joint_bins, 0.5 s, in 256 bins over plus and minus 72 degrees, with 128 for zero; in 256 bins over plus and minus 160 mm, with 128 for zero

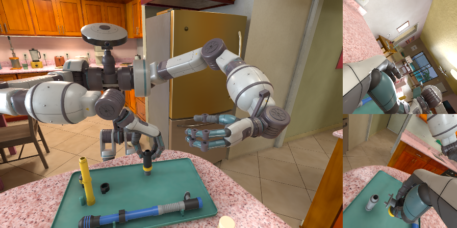R joints 107 21 -91 100 103 -54 -16, 585 187 163, -1 0 -100, -1 100 0, 22, tips 22 35 153, 30 74 154, 5 79 154. L joints -43 135 20 69 40 83 158, 725 330 343, -50 -87 -3, -86 49 12, 74, tips 22 -11 153, 30 -105 155, 6 -106 154. Torso joints 543. Camera 1204 165 585, -91 17 -38, 17 98 2

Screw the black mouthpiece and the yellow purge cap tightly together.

122 116 140 102 155 85 54 15 128 128 128 128 128 128 128 128 128 128 128 128 129 128 127 127 160 128 128 128 128 128 128 128 128 128 128
